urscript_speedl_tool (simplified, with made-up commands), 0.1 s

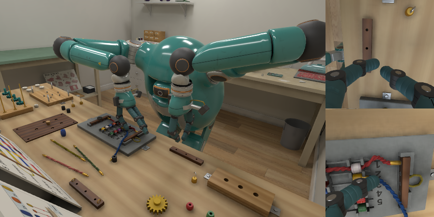R -115 397 676, 11 99 -9, 79 -14 -60, 85, tips 0 -9 143, 12 82 143, -12 103 128. L 66 341 540, 4 100 6, -61 7 -79, 48, tips 0 9 145, 12 -9 146, -12 -103 128. Base. Camera 434, 2 42 91, 100 -4 0

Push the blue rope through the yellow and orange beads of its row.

right: speedl(in_tool([-0.023, -0.009, -0.038, 0.00, 0.00, 0.00]), a=5)
right: rq_move(83)
right: set_thumb([0.000, 0.000, 0.000])
right: set_index([0.000, 0.000, 0.000])
right: set_middle([0.000, 0.000, 0.000])
left: speedl(in_tool([0.000, 0.000, 0.000, 0.00, 0.00, 0.00]), a=5)
left: rq_move(157)
left: set_thumb([0.000, 0.000, 0.000])
left: set_index([0.000, 0.000, 0.000])
left: set_middle([0.000, 0.000, 0.000])
set_base([0.000, 0.000, 0.00])
